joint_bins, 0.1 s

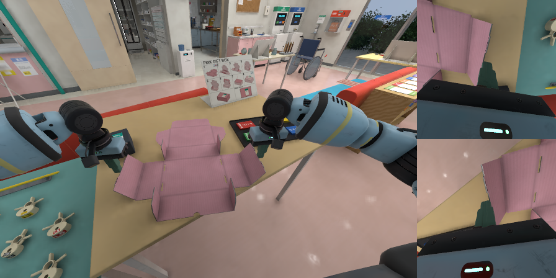R joints 111 48 -77 98 83 -97 51, 540 -269 859, 1 -2 -100, 4 100 -1, 0. L joints 117 44 -86 93 87 -92 48, 558 249 859, 0 1 -100, 3 100 1, 0. Torso joints 344. Base. Head -9 41. Camera 217 -14 1253, 74 -12 -66, -16 -99 0

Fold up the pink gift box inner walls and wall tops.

123 134 129 128 127 134 122 1 124 133 128 127 127 133 122 1 128 128 128 128 128 128
